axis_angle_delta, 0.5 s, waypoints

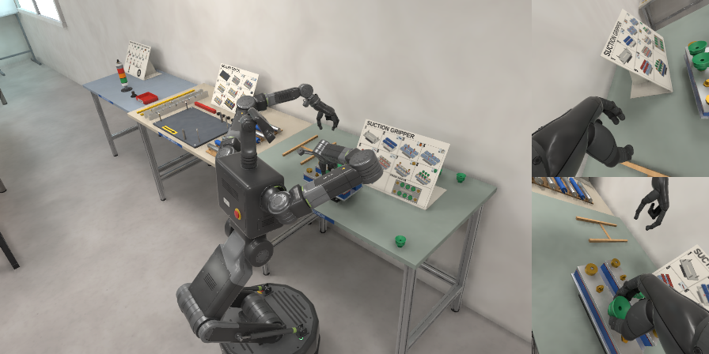R 415 13 965, 1 0 -100, 76 65 1, 25, tips 16 25 124, 24 66 126, 5 65 125, -11 43 56, -22 42 51. L 621 260 1041, 0 -1 -100, -70 71 -1, 47, tips 15 -16 124, 24 -77 125, 6 -77 125, -10 -41 66, -22 -40 59. Base. Camera -577 -1288 2066, 39 74 -55, 85 -52 -11

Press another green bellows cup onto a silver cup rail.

right position: 0.0 -0.1 0.4; rotation: -0.01 -0.31 -0.95 0.1; gripper: 2.8; thumb: 0.0 -0.2 0.0; index: 0.0 0.1 0.0; middle: 0.0 0.1 0.0; ring: 0.1 0.0 0.0; little: 0.1 0.0 0.1
left position: 0.0 0.0 0.0; rotation: 0.89 -0.46 0.09 0.1; gripper: 4.7; thumb: 0.1 0.0 0.0; index: 0.0 0.0 0.0; middle: 0.0 0.0 0.0; ring: 0.0 0.0 0.0; little: 0.0 0.0 0.0
base: 0.0 0.0 0.0
